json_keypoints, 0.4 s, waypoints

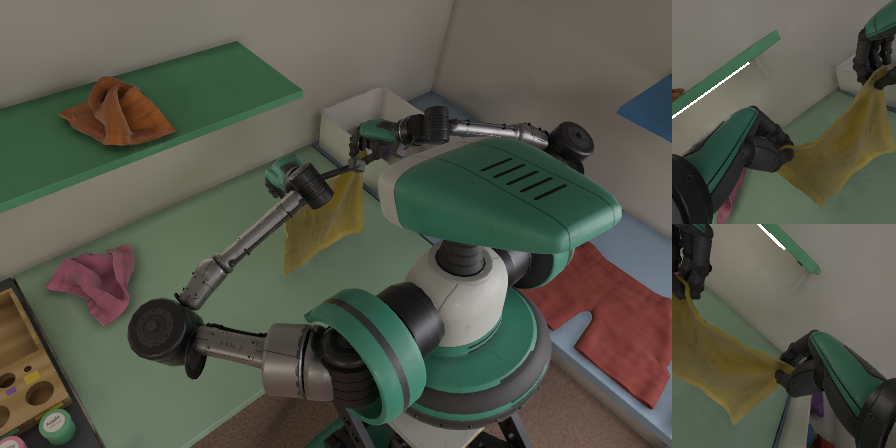R 452 -172 277, 24 8 -97, 95 20 26, 1, tips 17 42 122, 21 58 125, 4 57 125, -12 54 122, -28 56 109. L 452 19 281, 22 -21 -95, -95 19 -26, 0, tips 15 -38 125, 21 -50 126, 4 -49 126, -13 -47 122, -28 -49 109. Base. Camera -160 515 1015, 48 -50 -72, -65 -76 9
{"right": {"points": [422.6, -182.0, 393.4, 442.1, -174.3, 274.8, 461.6, -170.3, 280.1], "thumb": [16.8, 42.3, 122.0], "index": [20.6, 58.3, 125.0], "middle": [4.0, 57.5, 124.7], "ring": [-12.4, 53.6, 121.8], "little": [-27.9, 55.5, 109.4]}, "left": {"points": [425.9, 44.6, 395.6, 442.2, 20.9, 278.7, 461.2, 17.1, 283.8], "thumb": [14.6, -37.6, 124.7], "index": [21.1, -50.4, 125.6], "middle": [4.0, -49.5, 125.7], "ring": [-12.7, -47.4, 121.9], "little": [-27.7, -48.9, 109.4]}, "base": [0.0, 0.0, 0.000]}

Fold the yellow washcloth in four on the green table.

{"right": {"points": [428.0, -188.6, 388.1, 445.2, -177.3, 269.4, 464.2, -173.7, 274.2], "thumb": [17.2, 52.3, 118.1], "index": [20.0, 50.2, 121.9], "middle": [4.2, 54.2, 123.3], "ring": [-12.5, 53.5, 121.8]}, "left": {"points": [435.3, 67.4, 389.1, 444.5, 23.9, 277.2, 463.6, 20.3, 282.0], "thumb": [17.0, -56.3, 117.1], "index": [19.7, -39.4, 121.6], "middle": [4.5, -43.7, 122.7], "ring": [-12.6, -47.9, 121.9], "little": [-27.7, -49.4, 109.4]}, "base": [-0.1, 0.0, 0.000]}
